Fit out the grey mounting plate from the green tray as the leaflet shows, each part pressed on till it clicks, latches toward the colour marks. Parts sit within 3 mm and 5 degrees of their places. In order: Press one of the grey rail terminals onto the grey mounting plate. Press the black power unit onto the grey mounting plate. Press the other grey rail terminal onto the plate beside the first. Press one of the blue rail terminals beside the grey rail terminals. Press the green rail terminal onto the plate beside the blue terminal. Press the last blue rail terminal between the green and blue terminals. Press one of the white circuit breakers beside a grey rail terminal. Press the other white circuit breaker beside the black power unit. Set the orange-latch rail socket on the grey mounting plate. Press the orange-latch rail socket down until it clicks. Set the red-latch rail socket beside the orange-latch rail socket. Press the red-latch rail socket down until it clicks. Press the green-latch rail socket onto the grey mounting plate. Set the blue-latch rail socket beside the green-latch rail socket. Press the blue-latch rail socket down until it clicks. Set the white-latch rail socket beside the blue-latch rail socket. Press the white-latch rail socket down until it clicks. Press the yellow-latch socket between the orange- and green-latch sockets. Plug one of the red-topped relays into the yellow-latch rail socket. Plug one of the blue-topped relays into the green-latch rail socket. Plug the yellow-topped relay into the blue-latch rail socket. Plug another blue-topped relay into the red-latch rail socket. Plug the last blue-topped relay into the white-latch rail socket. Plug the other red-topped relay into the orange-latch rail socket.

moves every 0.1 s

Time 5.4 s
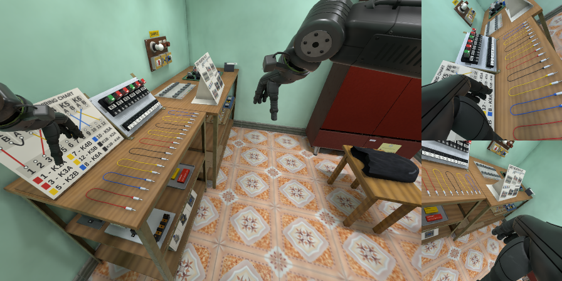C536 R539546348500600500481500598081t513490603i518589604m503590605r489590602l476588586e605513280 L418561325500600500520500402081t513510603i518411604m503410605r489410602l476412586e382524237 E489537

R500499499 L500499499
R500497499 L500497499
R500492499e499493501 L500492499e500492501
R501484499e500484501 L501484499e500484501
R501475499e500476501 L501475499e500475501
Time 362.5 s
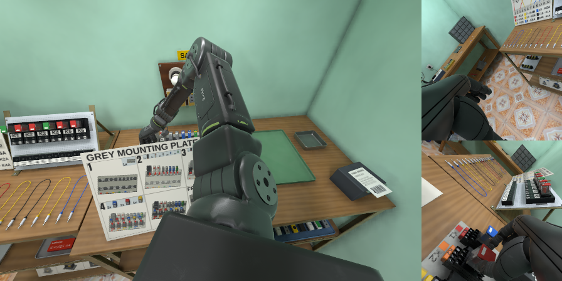C542 R436628378495600500401495490008t514526604i515554606m505538553r491536547l482535543e502532353 L376560195500600500597500474081t513510603i518411604m503410605r489410602l476412586e439522124 E425543

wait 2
R501500499500501500500
R501501499
R501502499
R501502499
R501502500
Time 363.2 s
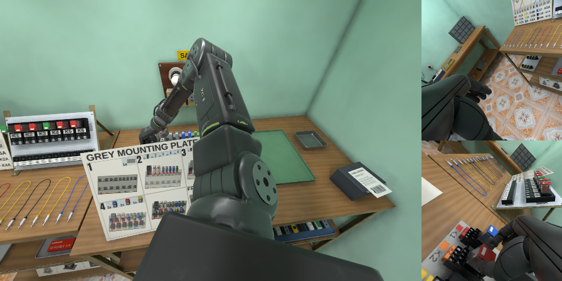C542 R436629378495600499401495491008t514526604i515554606m505538553r491536547l482535543e502533353 L376560195500600500597500474081t513510603i518411604m503410605r489410602l476412586e439522124 E425543

R501502500
hold
hold
R501499499
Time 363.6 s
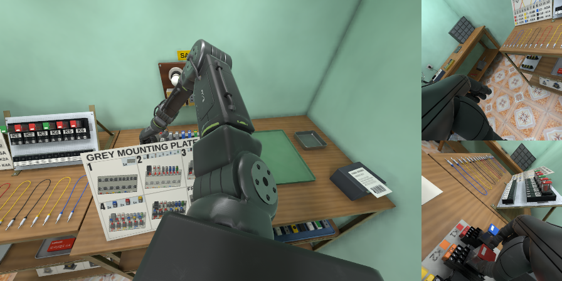C542 R436630378495600500401495491008t514526604i515554606m505538553r491536547l482535543e502534353 L376560195500600500597500474081t513510603i518411604m503410605r489410602l476412586e439522124 E425543

hold
hold
R501500499t504524490i503474488
R501502499t504526489i503473487
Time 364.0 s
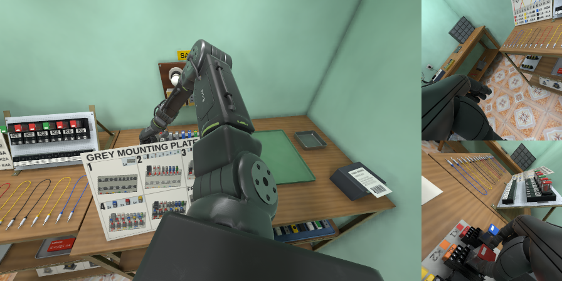C542 R436630378495600500401495491007t514526604i514554605m505538553r491536547l482535543e502534353 L376560195500600500597500474081t513510603i518411604m503410605r489410602l476412586e439522124 E425543

R501505499
R501507499
R501509500
R501511500
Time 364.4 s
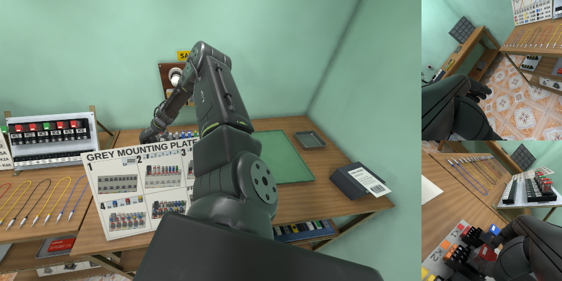C542 R435631378494600500401494491007t514526604i513553605m505538553r491536547l482535543e501535354 L376560195500600500597500474081t513510603i518411604m503410605r489410602l476412586e438522124 E425543

R502513500
R502515500t502527489
R500501501
R501500501
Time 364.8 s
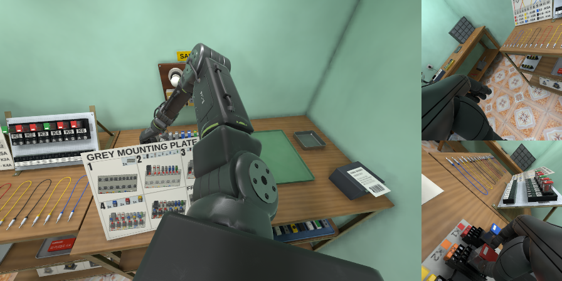C542 R435631379494600500401494491007t514526604i513553605m505538553r491536547l482535543e501535355 L376560195500600500597500474081t513510603i518411604m503410605r489410602l476412586e438522125 E425543

hold
hold
hold
hold
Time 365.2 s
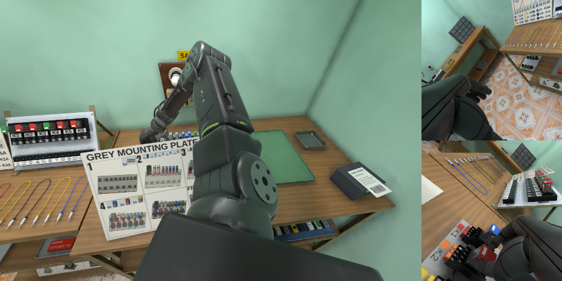C542 R435631378495600500401495491007t514526604i513553605m505538553r491536547l482535543e502534354 L376560195500600500597500474081t513510603i518411604m503410605r489410602l476412586e438522124 E425543

Rt501523491i504477491
R501501500t500510497i501490497
R501500500t500499500i501500500
R501498500i501501500
R502493500t500498500i500501500
R502486500t500498500i500502500
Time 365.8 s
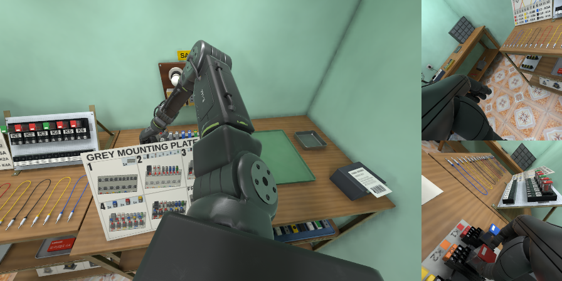C542 R436630378495600500401495491011t514523604i513556605m505538553r491536547l482535543e502534353 L376560195500600500597500474081t513510603i518411604m503410605r489410602l476412586e439522124 E425543

R503475500t500495500i500504500
R505465500t499494500i500507500m500499504r500499504l500499501
R513457503i500505500m500500505r500499503l500498504
R523453507i500502500m500500506r500498506l500499503
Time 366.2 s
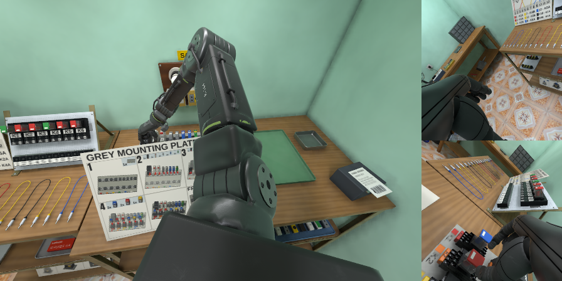C542 R437621378494600500401494491019t514518604i513562605m505537556r491535550l482534544e504526351 L377560195500600500597500474081t513510603i518411604m503410605r489410602l476412586e439522124 E425543

R537454513500500499500t499499500m500500505
R549459517500500498500m500500504r500499504l501499503
R558467521500500497500m500500503
R564475523
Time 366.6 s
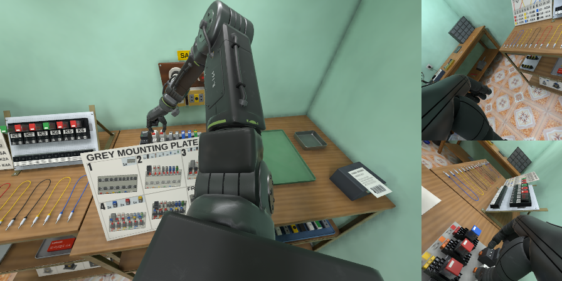C542 R448609382495600500401495491020t513517604i513562605m505537561r491534554l482533547e512516347 L376560195500600500597500474081t513510603i518411604m503410605r489410602l476412586e439522124 E425543

R567482524500500497500l500500501
R567487524500500497500i499500500l500500501
R564492523500500497500
R558495520500500497500l500500501
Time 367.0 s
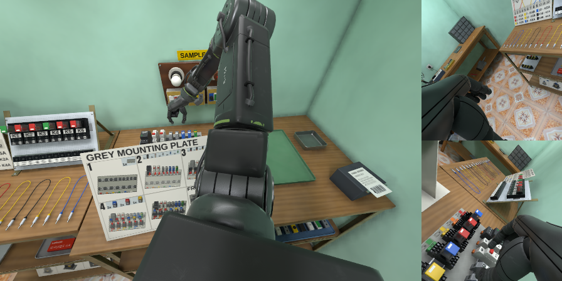C542 R471603391497600500400497491020t513517604i513562605m505537562r491534555l482532549e521513345 L376560195500600500597500474081t513510603i518411604m503410605r489410602l476412586e439522124 E425543

R549497517
R539498513
R525499508500499498500
R514499504
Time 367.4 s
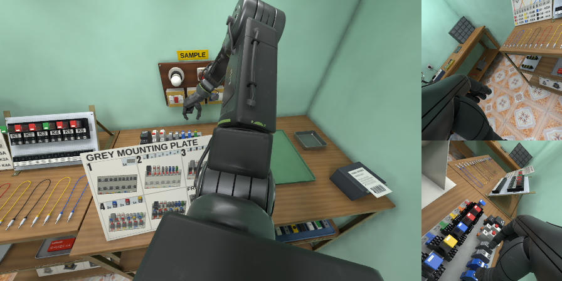C542 R484602396499600500400499491020t513517604i512562605m505537562r491534555l482532550e525514345 L376560195500600500597500474081t513510603i518411604m503410605r489410602l476412586e438522124 E425543

hold
hold
hold
hold
